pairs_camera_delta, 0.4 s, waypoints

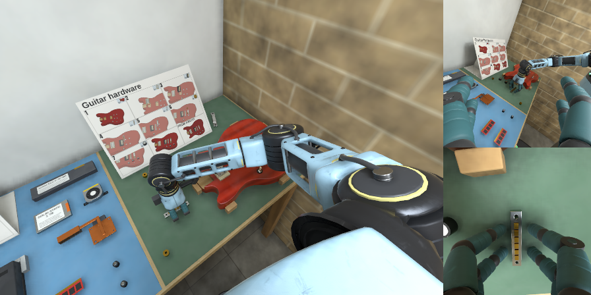R -150 204 685, 0 66 75, 54 64 -55, 27, tips 19 -22 131, 19 22 131, -19 22 131, -19 -21 131. L -470 247 190, 51 -55 66, 82 9 -57, 112, tips 19 66 131, 19 -66 131, -19 -66 131, -19 66 131. Base. Head -38 49. Camera 665, 0 -66 -75

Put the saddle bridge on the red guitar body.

R: position x=+0 y=+1 z=+1 rotation rx=+0.0 ry=+0.1 rz=-0.1 grip=-11 thumb thumb_x=+0 thumb_y=+7 thumb_z=+0 index index_x=+0 index_y=-6 index_z=+0 middle middle_x=+0 middle_y=-6 middle_z=+0 ring ring_x=+0 ring_y=+6 ring_z=+0 | L: position x=+0 y=+0 z=+0 rotation rx=+0.0 ry=-0.1 rz=+0.0 | base forward=+0 left=+0 turn_left=+0.0
